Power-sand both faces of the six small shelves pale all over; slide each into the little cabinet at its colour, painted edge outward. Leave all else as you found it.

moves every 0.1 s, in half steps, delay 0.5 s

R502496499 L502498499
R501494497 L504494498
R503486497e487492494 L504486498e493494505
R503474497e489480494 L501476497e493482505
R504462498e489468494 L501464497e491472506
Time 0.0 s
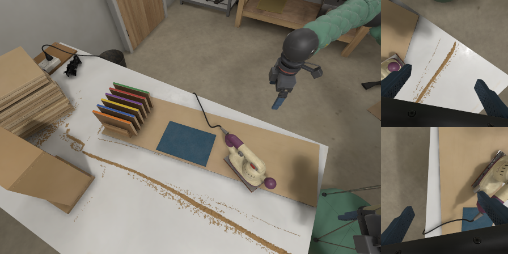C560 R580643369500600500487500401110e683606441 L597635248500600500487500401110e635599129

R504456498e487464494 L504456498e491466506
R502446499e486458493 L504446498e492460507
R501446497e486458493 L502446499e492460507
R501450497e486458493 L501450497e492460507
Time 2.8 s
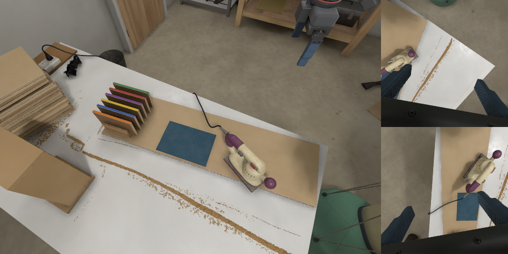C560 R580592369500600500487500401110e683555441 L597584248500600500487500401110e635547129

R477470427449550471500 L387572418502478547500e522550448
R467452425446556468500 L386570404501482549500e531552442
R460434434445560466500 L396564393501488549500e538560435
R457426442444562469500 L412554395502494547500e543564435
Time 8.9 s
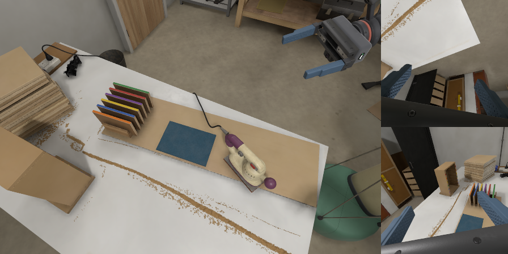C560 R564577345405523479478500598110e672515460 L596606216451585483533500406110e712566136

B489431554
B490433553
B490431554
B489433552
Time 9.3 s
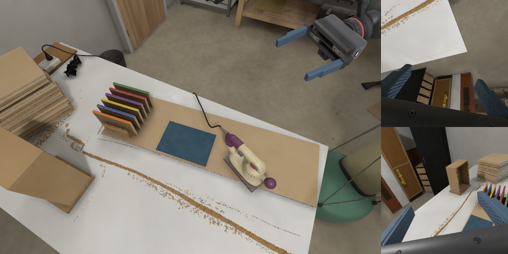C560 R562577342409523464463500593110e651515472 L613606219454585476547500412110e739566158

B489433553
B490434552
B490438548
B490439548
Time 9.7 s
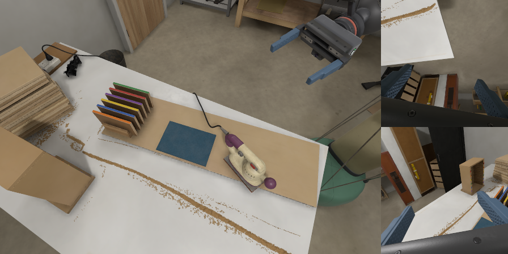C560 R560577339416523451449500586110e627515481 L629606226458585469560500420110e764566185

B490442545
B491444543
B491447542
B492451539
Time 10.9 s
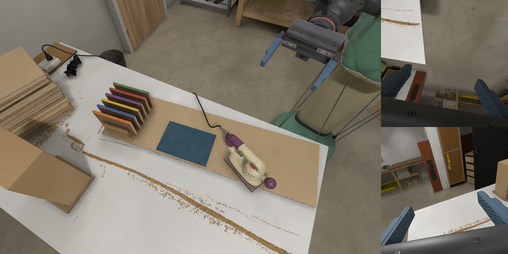C560 R557577330441523423421500561110e567515487 L664606252473585455586500449110e805566264

B498491507
B499495504
B499497502
B499496502
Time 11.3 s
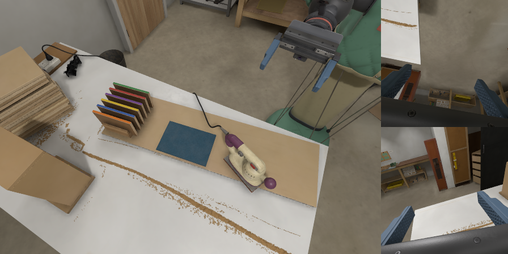C560 R557577329445523420417500556110e559515486 L669606256476585454589500453110e808566275

B498492503
B497488505
B496484507
B495480508
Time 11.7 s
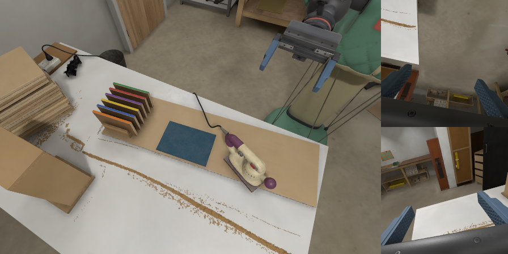C560 R558577328447523419416500555110e555515486 L670606258477585453589500455110e809566281

B494476509
B494472511
B493468513
B492465514
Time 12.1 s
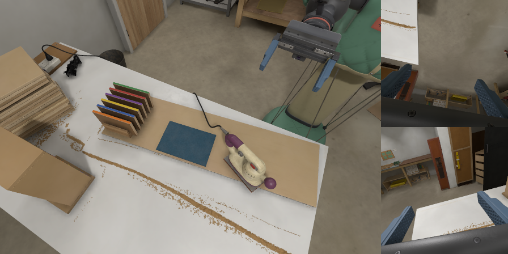C560 R557577330448523418415500553110e551515488 L670606260477585453590500456110e808566286

B491462515
B490459517
B489456518
B489453519
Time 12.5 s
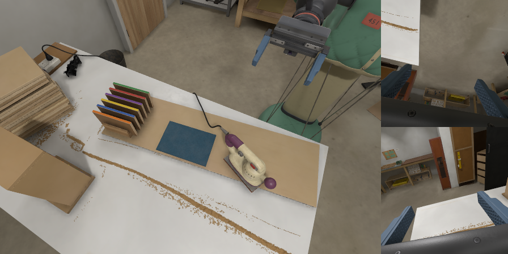C560 R553577334451523416414500551110e542515491 L668606268479585452591500459110e806566298

B488449521
B488447521
B487445522
B487443523
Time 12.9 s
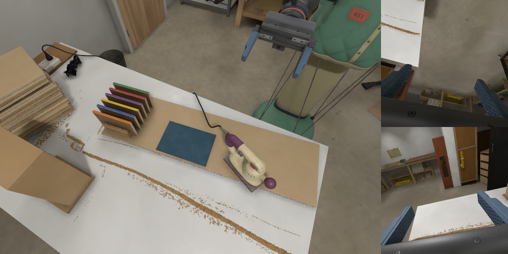C560 R547577339455523414411500546110e529515496 L666606279481585451593500464110e802566316

B486440525
B486438525
B486437525
B486436526
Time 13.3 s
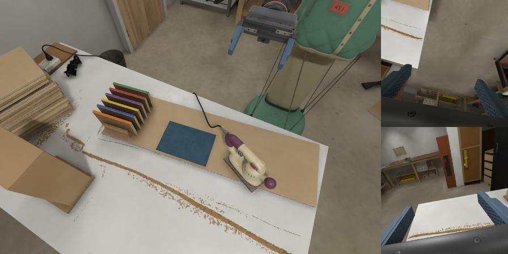C560 R539577346460523411409500541110e512515501 L662606293484585450595500470110e795566338

B485433527
B484432527
B485433527
B485431528
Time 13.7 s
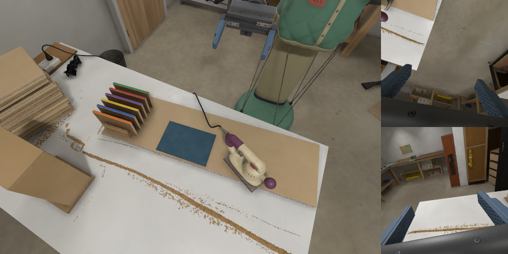C560 R530577353467523408406500534110e491515505 L656606310488585449597500477110e786566364

B484430529
B484431528
B485432527
B485431528
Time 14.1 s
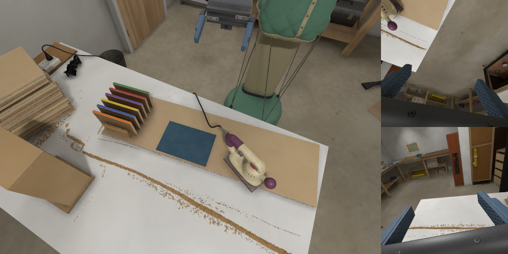C560 R519577360474523406404500526110e468515509 L648606327492585448599500485110e773566391

B484431528
B485434527
B485434527
B485434527
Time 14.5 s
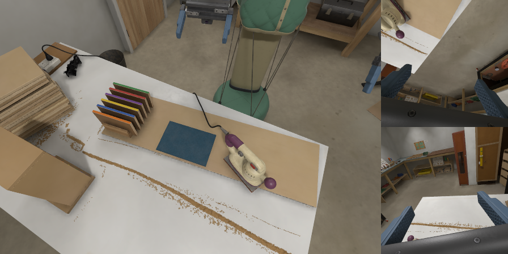C560 R508577366482523404402500518110e444515510 L639606344496585448600500493110e758566419

B485436525
B486439524
B487441524
B487442524
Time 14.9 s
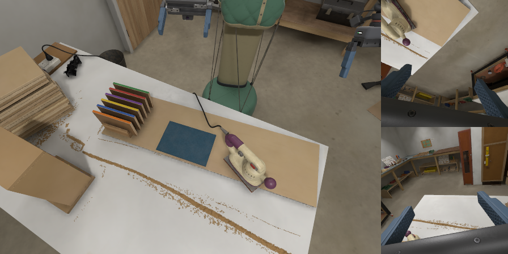C560 R496577371490523403401500510110e421515509 L628606359501585448600500501110e741566444

B487444523
B488446522
B489450520
B489452519
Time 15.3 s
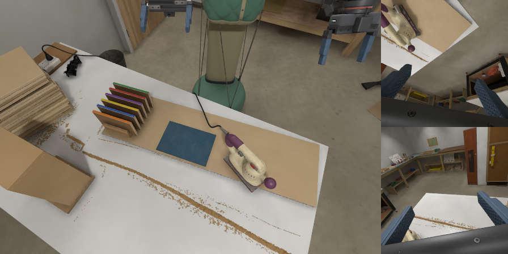C560 R484577375497523403400500503110e400515507 L617606373505585448600500509110e724566466

B489456518
B490459517
B491462516
B492465514
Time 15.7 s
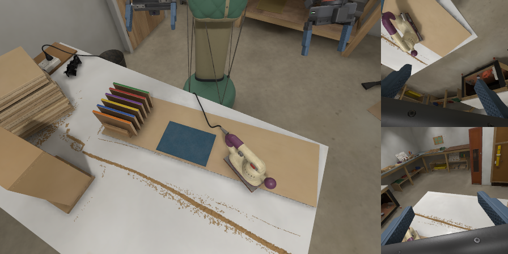C560 R476577377503523403400500497110e386515505 L608606383508585448599500514110e711566480

B493468513
B493472511
B494476510
B495479508
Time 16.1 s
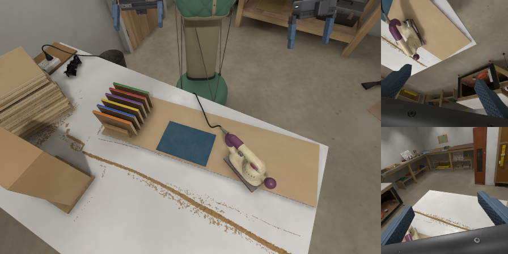C560 R466577379509523403400500491110e367515500 L599606393511585449598500520110e694566497

B496483507
B497488505
B498491504
B499495502
